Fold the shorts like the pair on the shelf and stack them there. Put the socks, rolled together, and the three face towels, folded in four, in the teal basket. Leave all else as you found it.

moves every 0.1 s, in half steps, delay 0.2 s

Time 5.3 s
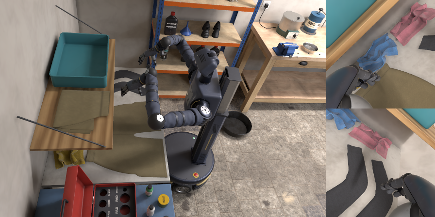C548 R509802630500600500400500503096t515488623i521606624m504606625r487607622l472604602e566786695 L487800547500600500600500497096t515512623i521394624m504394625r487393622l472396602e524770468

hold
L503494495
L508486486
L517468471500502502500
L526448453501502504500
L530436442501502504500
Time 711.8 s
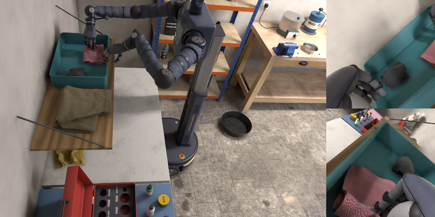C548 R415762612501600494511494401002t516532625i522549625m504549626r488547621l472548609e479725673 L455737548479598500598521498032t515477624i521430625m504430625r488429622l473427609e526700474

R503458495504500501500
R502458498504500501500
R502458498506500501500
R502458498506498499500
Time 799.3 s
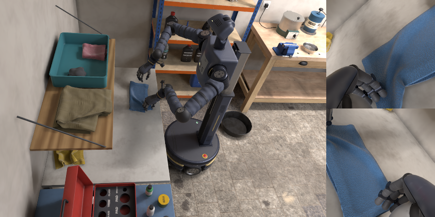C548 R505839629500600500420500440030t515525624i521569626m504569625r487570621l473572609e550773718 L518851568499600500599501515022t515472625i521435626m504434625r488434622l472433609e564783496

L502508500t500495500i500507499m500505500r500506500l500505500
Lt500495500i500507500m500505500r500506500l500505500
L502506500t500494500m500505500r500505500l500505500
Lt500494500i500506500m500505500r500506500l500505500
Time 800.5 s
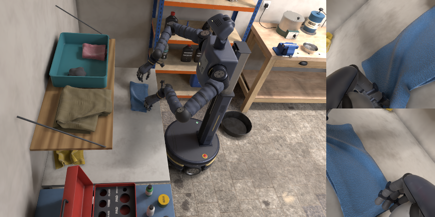C548 R505839629500600500420500440030t515525624i521569626m504569625r487570621l473572609e550773718 L518851568499600500599501515000t515461626i521451625m504447626r488453622l473450609e564783496

Lt503477490i498513495
hold
Li496511495
Li495508496
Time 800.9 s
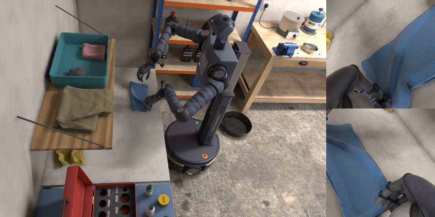C548 R505839629500600500420500440030t515525624i521569626m504569625r487570621l473572609e550773718 L518851568500600500599500515000t514454623i525455624m504450625r488453622l473451609e564783496

L502506500
hold
L502506500
hold
hold
L502508500
hold
L502506500
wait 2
L500500498
L500498498500502498500
L496490499500504498500
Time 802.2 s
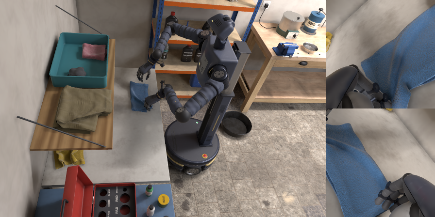C548 R505839629500600500420500440030t515525624i521569626m504569625r487570621l473572609e550773718 L518851568500600500599500515000t514450622i523455624m504449625r488453622l473451609e564783496

L491480497500506500500
L489476498500506500500
L488476500502506500500
L488478500502506500500
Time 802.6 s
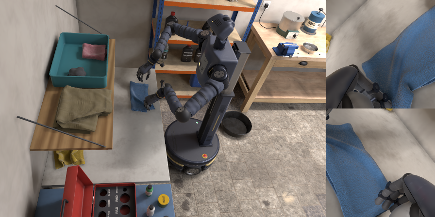C548 R505839629500600500420500440030t515525624i521569626m504569625r487570621l473572609e550773718 L517848568500600500599500512000t514450622i523455624m504449625r488453622l473451609e564781495

L488480500500506500500
L484482501500506500500t502496498i497501499m500503498r500496500l500496500
L482482501500506500500m500503498
L482484501500506500500t502497499i497501499m500503499
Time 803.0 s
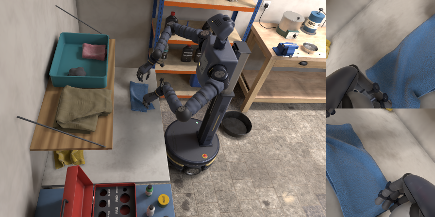C548 R505839629500600500420500440030t515525624i521569626m504569625r487570621l473572609e550773718 L514844568501600500600499507000t514450622i523455624m504449625r488453622l473451609e564778494

L480484502500506500500t502499499i500501500m500503499
L478486502500508500500t502504501i501498501m500501500
L478486502500508500500t501504501m500501500e492482501
L478486502500506500500t501504501i501497501
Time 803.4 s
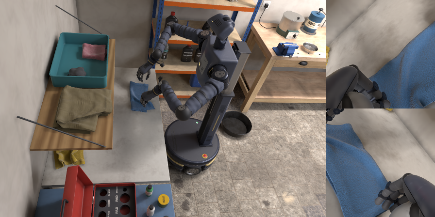C548 R505839629500600500420500440030t515525624i521569626m504569625r487570621l473572609e550773718 L510840568501600500600499503000t512451621i522453624m503448625r488449622l473447609e563776494

L478488502500506500500t501503500
L476490502500506500500
L476490500500508500500t500503500i502497501m500500501
L476490502500508502500i502496501
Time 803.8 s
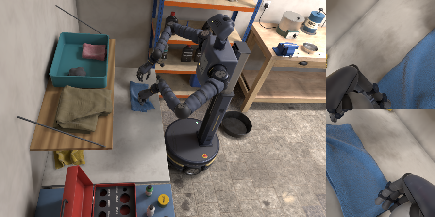C548 R505839629500600500420500440030t515525624i521569626m504569625r487570621l473572609e550773718 L505838569501600500600499498000t512452621i522453624m503448626r488449622l473447609e561773495

L478492502500506502500t500503500
L476492504500506500500
L476492504500506500500t500503501
L476494504500506500500i502494502m500500499
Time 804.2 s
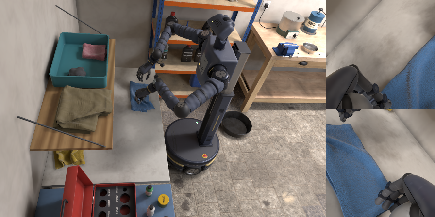C548 R505839629500600500420500440030t515525624i521569626m504569625r487570621l473572609e550773718 L500836569500600500600500492000t512454620i523455624m503448627r488449622l473447609e560772496

L476494504500506500500t500502501
L476494504500506500500
L477494506500506500500
L477496506500506500500m500501500e490490510
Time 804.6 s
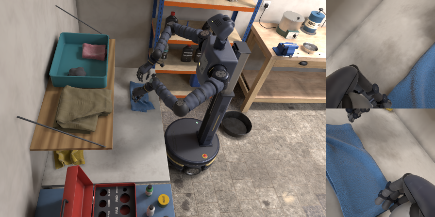C548 R505839629500600500420500440030t515525624i521569626m504569625r487570621l473572609e550773718 L495834570501600500599499488000t511454620i523454624m503447626r488449622l473447609e558771498

L477496506500506502500
L477496506500506500500i502496501
L477496506500506500500
L480498504500504500500
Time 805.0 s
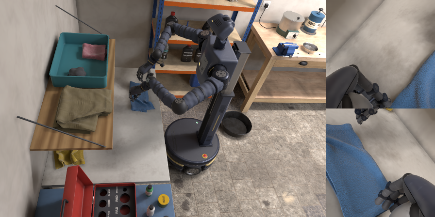C548 R505839629500600500420500440030t515525624i521569626m504569625r487570621l473572609e550773718 L490834571501600500599499483000t511454620i524452625m502447626r488449622l473447609e556770500

L488500502i501496501m501501499
L496500503500502500500
hold
L500500500
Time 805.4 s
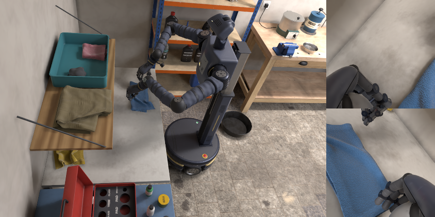C548 R505839629500600500420500440030t515525624i521569626m504569625r487570621l473572609e550773718 L486833572501600500598499481000t511454621i524453625m503447626r488449622l473447609e555769502

hold
Li502495502
L502500500t500508501i502491502m499496500r499495500l499495501
L506500499t499520502i502481504m499487501r500489500l499488501
L514500498500498500500t499526502i502477503m499484501r500477501l500484500
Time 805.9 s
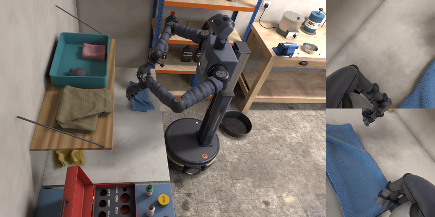C548 R505839629500600500420500440030t515525624i521569626m504569625r487570621l473572609e550773718 L486833572501600500598499480000t512455621i524451625m503447626r487448622l473446610e555769502

L522500496500496502500t500520501i500478501m501484500r500483500l500484499
L528502495500494502500t502511501i499486500m501489499r500488499
L531504492502492500500t502503501i498493498m501494499l500493499
L531504492502492500500i498497498
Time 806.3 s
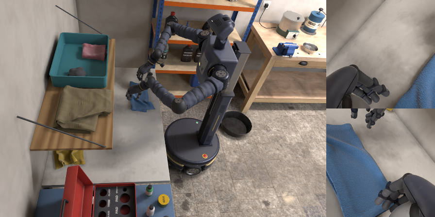C548 R505839629500600500420500440030t515525624i521569626m504569625r487570621l473572609e550773718 L490834571500600500599500483037t511480623i525429628m503428626r487428622l472428609e557770499

L533504490500490500500t501499500
L535504490500490500500i499500499e510502490
L533504492500490500500t501500500i499500499e510498488
L531504494500490500500t501500501
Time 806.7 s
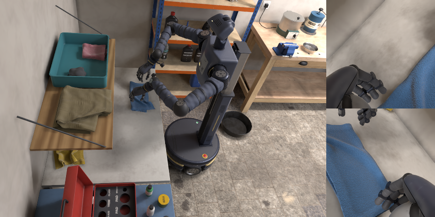C548 R505839629500600500420500440030t515525624i521569626m504569625r487570621l473572609e550773718 L497834570500600501599500490039t513480623i523426626m503426626r487426621l472424609e560771496

L532506496500492500500t501500501
L532506496500492500500t502499501i499500500m501501500
L530506497500492500500
L530506497500492500500
